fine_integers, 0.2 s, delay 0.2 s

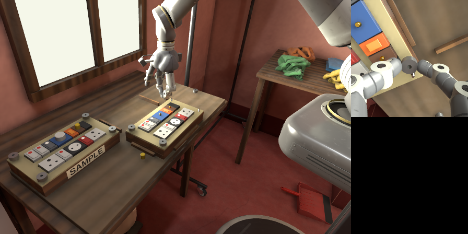R 632 131 118, 0 0 -100, 97 -24 0, 20, tips 0 -23 175, 30 99 174, 0 20 178, -30 99 175. Camera 4 662 566, 59 -57 -57, -66 -75 7
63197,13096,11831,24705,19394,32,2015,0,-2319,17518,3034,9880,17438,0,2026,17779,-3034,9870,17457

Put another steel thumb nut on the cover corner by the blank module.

63149,8733,11150,21606,22826,0,519,0,-1675,17330,3034,9534,17580,0,911,17438,-3034,9470,17657
